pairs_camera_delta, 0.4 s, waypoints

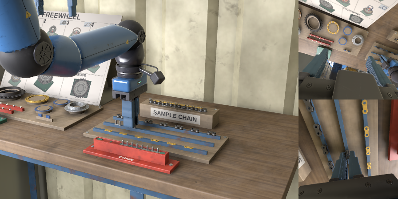R -47 56 1065, 0 95 32, -46 28 -84, 10. L -265 -250 1165, 0 95 31, 95 10 -29, 94. Base. Camera 420, 0 -95 -31

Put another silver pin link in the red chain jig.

R: position x=+0 y=-1 z=+0 grip=-10 | L: position x=+0 y=+0 z=+0 | base forward=+0 left=+0 turn_left=+0.0
